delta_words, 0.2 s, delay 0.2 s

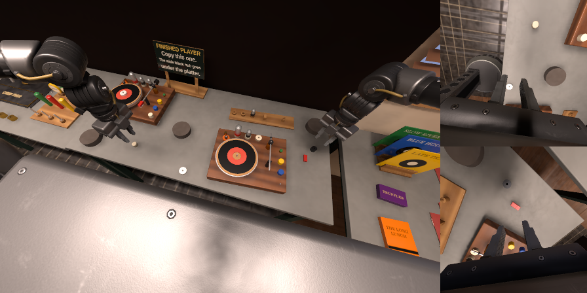R 433 569 357, -2 100 -2, 57 0 -82, 35. L -342 499 328, 0 100 0, 36 0 93, 26. Base. Camera 752, 0 87 49, 100 0 0

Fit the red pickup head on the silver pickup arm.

R right 1 down 1 away 2 L right 1 down 1 away 3 ccw 1 B482500500
